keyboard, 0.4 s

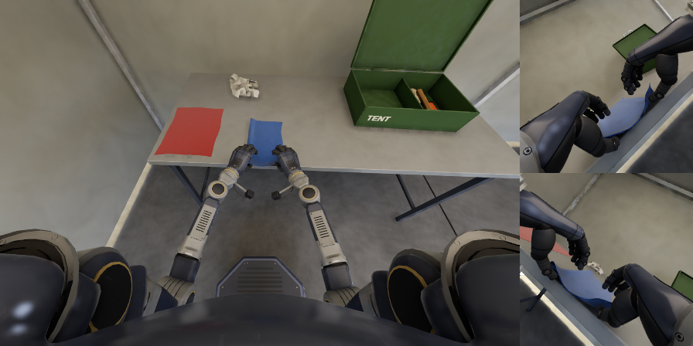R 72 588 453, -25 69 67, -24 -72 65, 34, tips 15 25 123, 21 73 125, 4 75 125, -12 71 121, -28 73 109. L -32 591 457, 31 71 64, -31 71 -63, 44, tips 17 -15 124, 21 -74 125, 4 -75 125, -13 -73 122, -28 -75 109. Base. Head 0 57. Camera 623, 0 84 54, 100 0 0

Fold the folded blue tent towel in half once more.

R> f2 w1 k1 x9 thumb 1 14 -2 index 0 -8 -1 middle 0 -5 -2 ring 0 -2 0 little 0 -2 0 L> a1 f1 w2 k1 x16 thumb 1 -1 0 index 0 1 0 ring 0 2 0 little 0 2 0
